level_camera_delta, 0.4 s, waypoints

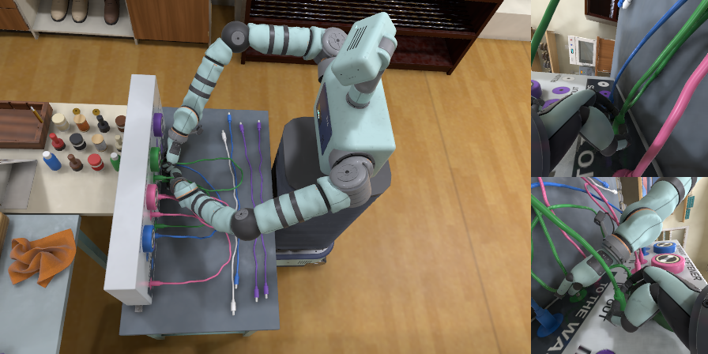R -201 1222 610, -57 82 -2, 5 0 -100, 4, tips 15 27 90, 15 49 91, 5 38 53. L -199 1339 600, -58 81 7, 4 11 -99, 4, tips 14 -27 89, 15 -49 91, 6 -38 52. Base. Camera 1382, 11 90 43, 99 -12 0

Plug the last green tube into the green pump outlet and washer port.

R493500500500500500496t501510496i502490495m500500500 L493498500500500500496t502490496i502510495m500500500 B500500500
